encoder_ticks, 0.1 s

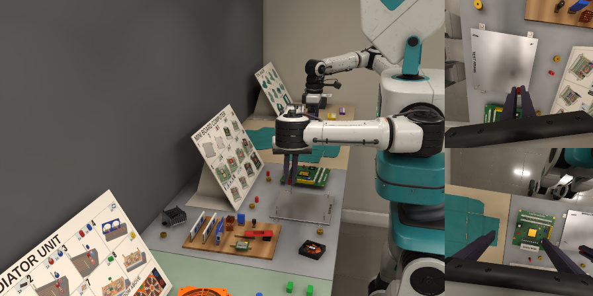R joints 122 70 -116 122 -79 88 -130, 370 -310 168, 0 0 -100, 0 100 0, 128. L joints 90 13 -97 98 87 -74 12, 414 -43 81, 5 -15 -99, 96 28 1, 11. Torso joints 401. Base. Camera 200 1303 722, 30 -88 -36, -95 -31 -3
3435,2841,727,3435,1152,3048,565,128,3073,2194,943,3166,3032,1206,2186,11,401,0,0,2048

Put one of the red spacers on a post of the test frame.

3435,2840,727,3435,1151,3048,565,128,3068,2184,953,3237,3041,1199,2116,0,401,0,0,2048
